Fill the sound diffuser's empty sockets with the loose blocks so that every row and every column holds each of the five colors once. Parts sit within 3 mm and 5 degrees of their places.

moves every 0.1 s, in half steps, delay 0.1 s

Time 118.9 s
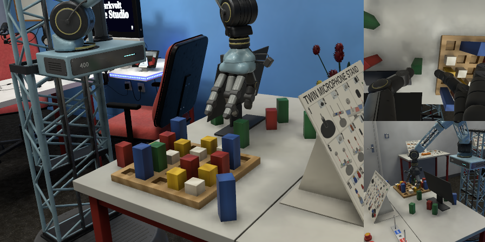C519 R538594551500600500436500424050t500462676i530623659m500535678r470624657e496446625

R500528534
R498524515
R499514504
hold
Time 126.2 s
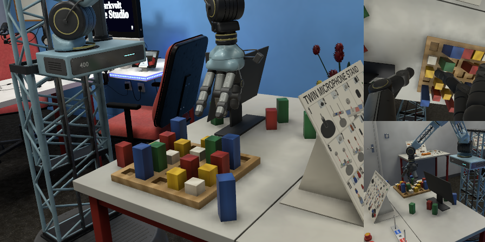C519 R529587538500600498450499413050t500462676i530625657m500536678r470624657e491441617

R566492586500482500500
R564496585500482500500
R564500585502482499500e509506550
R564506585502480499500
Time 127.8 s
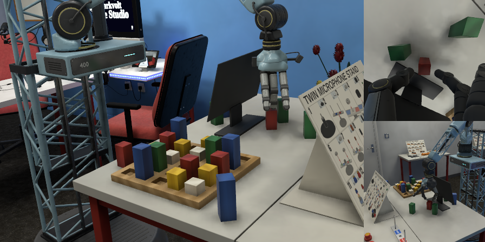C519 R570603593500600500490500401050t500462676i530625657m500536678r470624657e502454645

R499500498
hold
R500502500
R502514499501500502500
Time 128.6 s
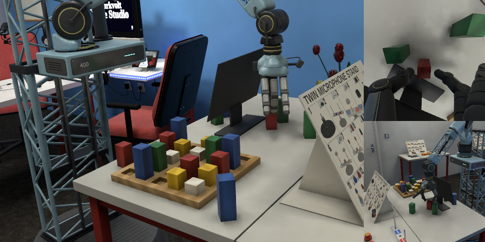C519 R570608593499600500489500401047t500464676i530625657m500534678r470624657e505458644

R499510498t500505500m500495500
Rt500505500m500495500
Rt500505500m500495500
R500500500t500505500m500495500
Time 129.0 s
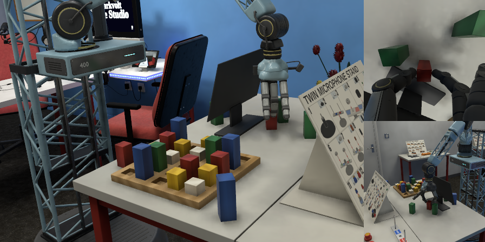C519 R570610593500600500489500401035t500469676i530625657m500528678r470624657e506459643

R500496500t500504499m500493498
R500480500t500512496i500497503m500480493r500496503
R497460497t500520492i500493506m500468486r500493506
R490434482499506498500t500522491i500491508m500466485r500493506
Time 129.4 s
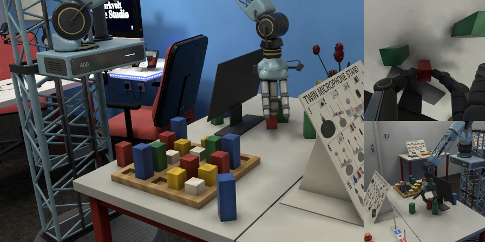C519 R571609593500600500489500401031t500472676i530624658m500526678r470624658e505458644

R481416464498512499500t500523492i500492506m500465485r500492506
R470412451498516499500t500522492i500492506r500492506
R465416442495520497500i500493505r500492506e463454501
R459422435495522497500i500497502r500492505e463458503
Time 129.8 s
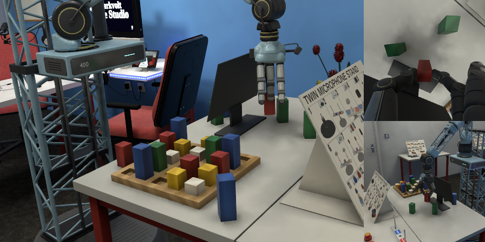C519 R567592586501600498481499402029t500473675i530611668m500526678r470614666e497448643

R454426437496524499500r500492505e465460500
R446430433494526500500
R442434434491528499500r500493504
R435438438491530499500
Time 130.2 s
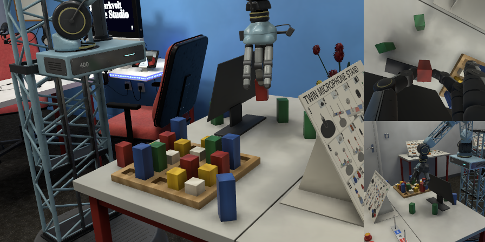C519 R557576572503600494464496407029t500473675i530605672m500525678r470605671e489439643

R431442439491530499500
R424448444492530500500r500496502
R415454449492528502500
R409462455494518502500e461470502
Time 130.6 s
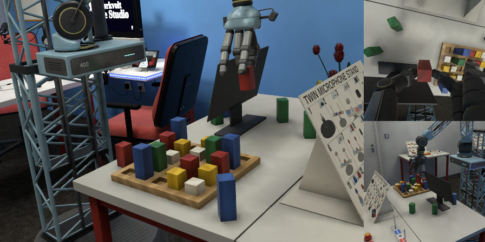C519 R542564559503599488444491418029t500473675i530605672m500525678r470600674e480431643

R404472458e455466491
R399488464e455466482
R397504471e458470477
R404532481e473482475
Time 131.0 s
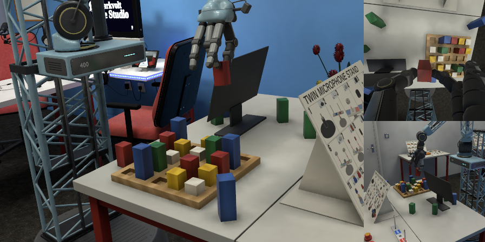C519 R522558549502599485438490423029t500473675i530605672m500525678r470598675e471423641

R417558488e495496470
R443584492e522514464
R468598497e542528458
R485606500e552538453
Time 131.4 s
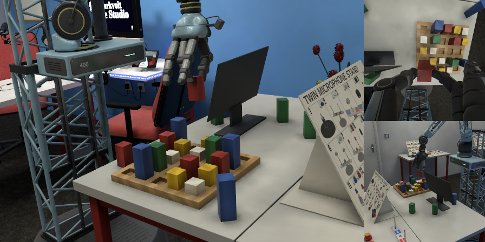C519 R504569546501599485438489422029t500473675i530605672m500525678r470598675e469422634

R496606501e553542446
R498598501e548544446
R500586500r500498500
R501564502
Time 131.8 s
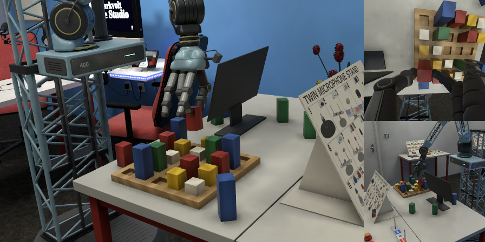C519 R502592546500599485438489423029t500473675i530605672m500525678r470598675e480431623

R501542502
R501520502r500499501
hold
hold
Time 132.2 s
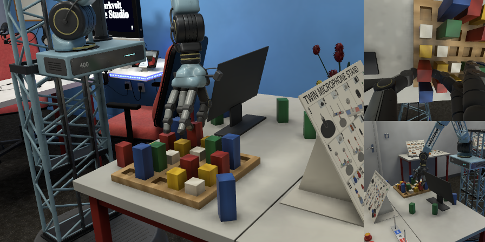C519 R502602546501599485438489423029t500473675i530605672m500525678r470596676e485436616

hold
R496504499
R492508500501502502500
R492508500
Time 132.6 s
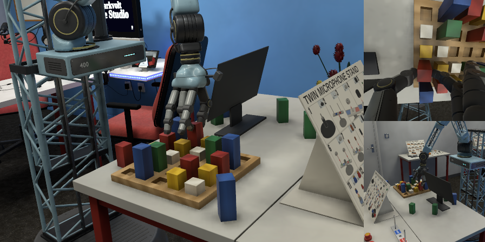C519 R502603546501599485438489423029t500473675i530605672m500525678r470595677e485436615

R498508501501500502500
R499506502
R499506504
R499504509
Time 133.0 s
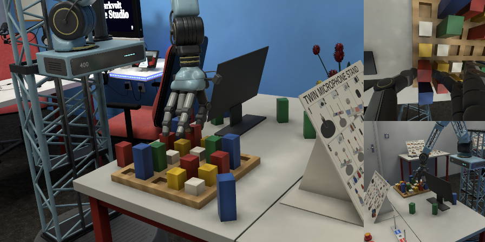C519 R501604546499599486437488423029t500473675i530605672m500525678r470595677e486437615

R499502509
R501502502506500500500
R502506493513500502500
R502508487515500502500
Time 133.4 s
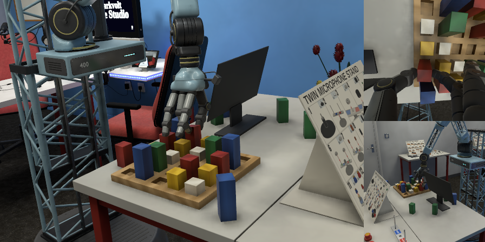C519 R501605548499599487437489423029t500473675i530605672m500526678r470595677e486437615

R502508487515500502500
R500506487513500500500
R501504489510500499500
R498502494506500500500
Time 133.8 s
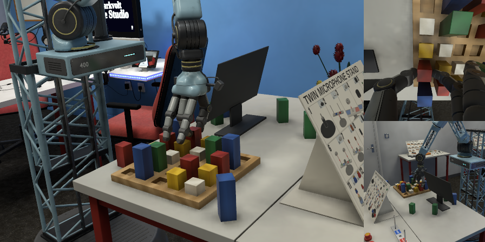C519 R501607545498600497437496422029t500473675i530605672m500525678r470595677e488440608

R499500498
hold
hold
Rt500516495i500502499m500473490
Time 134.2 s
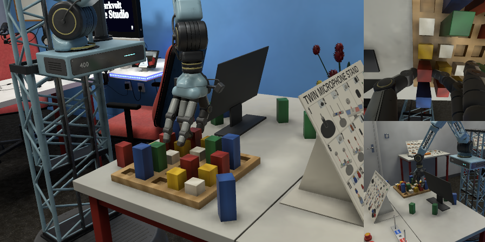C519 R501607545498600500438498422029t500473675i530605672m500525678r470595677e488441607

Rt500506498i500501500m500490497
Rt500499500m500500501
Rm500501500
Rt500499500
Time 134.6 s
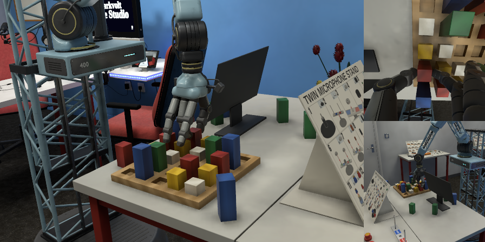C519 R501607545498600500437498422032t500471675i530605672m500527679r470595677e488441606

Rm500500499
Rt500497500i500502499m500502499r500502499
Rt500497500m500503500
Rt500497500m500503500
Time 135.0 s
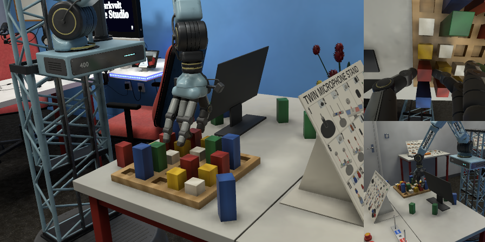C519 R501607545498600500437498422036t500470676i530605672m500529678r470595676e488441606

Rt500499500m500501500
R500496500t500499500i500509494r500514492
R498480501i500513490r500517490
R493460504t500498500i500512491m500502500r500518489
R475442522499502498500t500495500i500509493m500505500r500516489
